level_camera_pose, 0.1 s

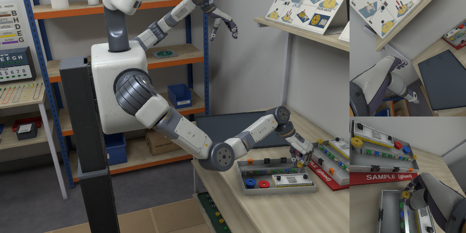R 455 762 1075, -1 100 1, 88 1 -48, 9, tips 12 30 124, 19 63 126, 7 45 70, -10 42 62, -22 41 56. L 209 350 1526, 0 100 0, -97 0 -23, 96, tips 15 12 123, 21 -106 124, 4 -106 125, -13 -107 122, -28 -104 102. Base. Camera 814, -3 44 90, 100 6 0
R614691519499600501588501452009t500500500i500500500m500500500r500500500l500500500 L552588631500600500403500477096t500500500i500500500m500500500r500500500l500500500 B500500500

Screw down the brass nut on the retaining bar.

R614691519499600501587501452000t506506499i497496498m500500499
